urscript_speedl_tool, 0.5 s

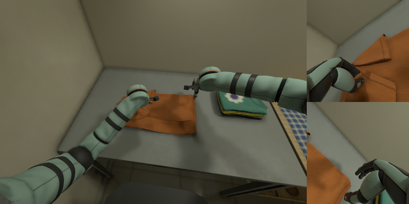R 202 513 470, 0 100 0, 13 0 99, 48, tips 13 9 105, 18 69 105, 3 69 105. L -94 560 419, 1 100 -2, 46 -2 -89, 0, tips 15 -39 101, 18 -50 105, 5 -47 104. Base. Head 8 46. Camera 596, -1 78 62, 100 1 0

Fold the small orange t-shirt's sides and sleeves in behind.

speedl(in_tool([0.000, 0.000, 0.000, 0.00, 0.00, 0.00]), a=5) # right
rq_move(102) # right
set_thumb([0.000, 0.000, 0.000]) # right
set_index([0.000, 0.000, 0.000]) # right
set_middle([0.000, 0.000, 0.000]) # right
speedl(in_tool([0.003, -0.039, 0.023, 0.04, 0.01, -0.27]), a=5) # left
rq_move(255) # left
set_thumb([0.000, 0.000, 0.000]) # left
set_index([0.000, 0.000, 0.000]) # left
set_middle([0.000, 0.000, 0.000]) # left
set_base([0.000, 0.000, 0.000])
set_head([0.00, 0.00])
